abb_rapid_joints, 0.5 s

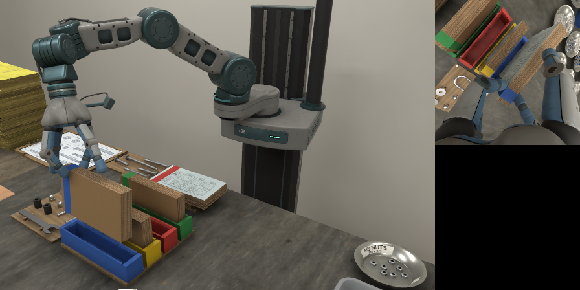R joints 13 26 50 54 -55 64 26, 693 -226 209, 24 27 -93, 95 -25 17, 23, tips 0 -14 156, 98 0 156, 0 29 157, -98 0 156. Torso joints 581. Base. Camera 1273 377 620, -83 -36 -41, -40 91 1
MoveAbsJ [13.1,26.3,50.3,54.3,-55.0,64.3,26.0], vmax, fine, tool0;
g_MoveTo 23.3;
Set_thumb [0.0,-13.7,156.4];
Set_index [98.2,0.0,155.9];
Set_middle [0.0,28.6,157.1];
Set_ring [-98.0,0.0,155.8];
Set_torso [581.0];
Set_base [0.0,0.0,0.0];

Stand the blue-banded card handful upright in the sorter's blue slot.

MoveAbsJ [8.0,32.5,56.1,53.2,-50.4,62.4,19.5], vmax, fine, tool0;
g_MoveTo 8.4;
Set_thumb [0.0,7.1,143.7];
Set_index [98.0,0.0,156.0];
Set_middle [0.0,-6.9,136.3];
Set_ring [-97.9,0.0,155.8];
Set_base [0.1,0.0,0.0];
